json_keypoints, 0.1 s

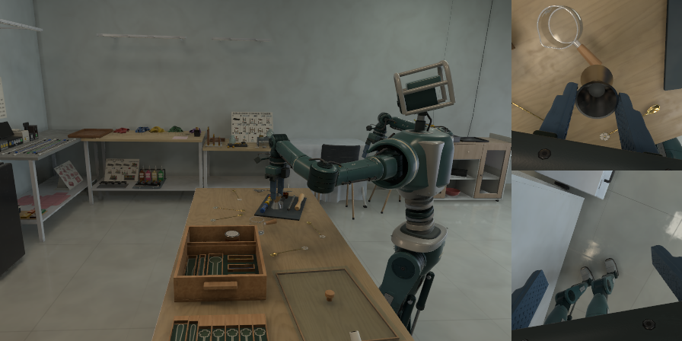R 372 -376 1164, 21 11 -97, -19 -97 -15, 110. L 409 401 1121, 1 0 -100, 9 -100 0, 41. Base. Camera -416 1499 1577, 63 -74 -25, -76 -65 2
{"right": {"points": [346.8, -389.7, 1280.2, 384.0, -313.2, 1173.4, 360.0, -439.4, 1153.8]}, "left": {"points": [408.3, 400.8, 1241.3, 411.9, 370.4, 1121.4, 406.1, 430.8, 1121.2]}, "base": [0.0, 0.0, 0.000]}

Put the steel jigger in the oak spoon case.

{"left": {"points": [397.2, 456.8, 1241.3, 401.8, 430.8, 1121.3, 394.1, 482.6, 1121.2]}}
